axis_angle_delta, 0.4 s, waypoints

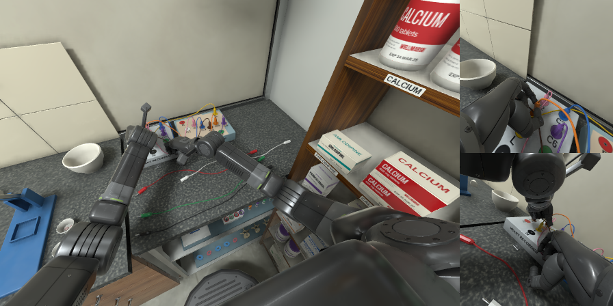R 575 10 30, 17 38 -91, 83 45 34, 20, tips 16 22 107, 17 71 108, 6 43 74, -10 40 66, -21 39 60. L 726 86 72, 62 -36 -70, -54 -84 -4, 3, tips 17 -33 107, 18 -57 108, 6 -45 63, -10 -43 56, -22 -41 51. Base. Camera 67 -30 571, 62 -25 -74, -37 -93 0

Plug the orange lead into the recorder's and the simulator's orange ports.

right position: 0.0 0.0 -0.1; thumb: 0.0 0.0 0.0; index: 0.0 0.0 0.0; middle: 0.0 0.0 0.0; ring: 0.0 0.0 -0.1; little: 0.1 0.0 -0.1
left position: 0.0 0.0 -0.6; rotation: 0.86 0.46 -0.20 0.2; gripper: 0.0; thumb: 0.0 -0.5 -0.2; index: 0.1 0.6 -0.3; middle: 0.0 0.1 0.0; ring: -0.1 -0.1 0.0; little: 0.0 0.0 0.0
base: 0.0 0.0 0.0
